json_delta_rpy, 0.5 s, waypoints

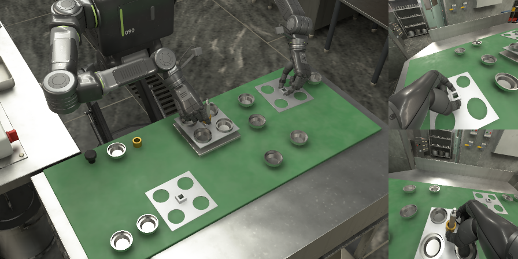R 488 11 84, 12 45 -88, 97 -26 0, 15, tips 14 26 124, 15 67 126, 7 45 63, -10 43 56, -22 42 51. L 473 356 30, -3 -47 -88, -100 8 0, 11, tips 16 -29 125, 15 -67 126, 6 -44 74, -10 -40 66, -21 -39 60. Base. Camera 1326 -574 1079, -58 38 -72, 54 84 1

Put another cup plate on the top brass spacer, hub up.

{"right": {"position": {"x": -0.8, "y": -14.6, "z": 20.8}, "rotation": {"roll": 0.1, "pitch": -0.2, "yaw": -0.3}, "grip": 0.23, "thumb": {"thumb_x": 0.0, "thumb_y": -4.7, "thumb_z": 0.0}, "index": {"index_x": 0.0, "index_y": 6.0, "index_z": 0.0}, "middle": {"middle_x": 0.0, "middle_y": -1.4, "middle_z": 9.2}, "ring": {"ring_x": 0.0, "ring_y": -2.2, "ring_z": 6.2}, "little": {"little_x": 0.8, "little_y": -1.6, "little_z": 4.0}}, "left": {"position": {"x": 0.0, "y": -0.4, "z": -0.7}, "rotation": {"roll": 0.4, "pitch": 0.3, "yaw": 0.0}, "grip": 0.00, "thumb": {"thumb_x": -0.1, "thumb_y": -14.1, "thumb_z": -4.5}, "index": {"index_x": 2.0, "index_y": 16.6, "index_z": -4.2}, "middle": {"middle_x": 0.1, "middle_y": -0.1, "middle_z": -5.4}, "ring": {"ring_x": 0.0, "ring_y": 0.0, "ring_z": -5.4}, "little": {"little_x": 0.8, "little_y": -1.1, "little_z": -4.3}}, "base": {"forward": 0.5, "left": -0.3, "turn_left": 0.1}}
